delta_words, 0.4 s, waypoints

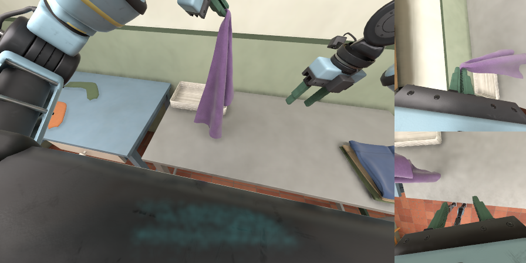R 321 265 328, -16 98 15, 99 16 3, 57. L 64 72 457, 59 56 59, -38 83 -40, 4. Base. Head 12 52. Camera 626, 0 79 62, 100 0 0

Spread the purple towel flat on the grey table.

R right 2 down 6 tipaway 3 ccw 7 tipleft 5 close 3 L left 2 up 5 near 7 cw 13 close 4 B500500500 E499500
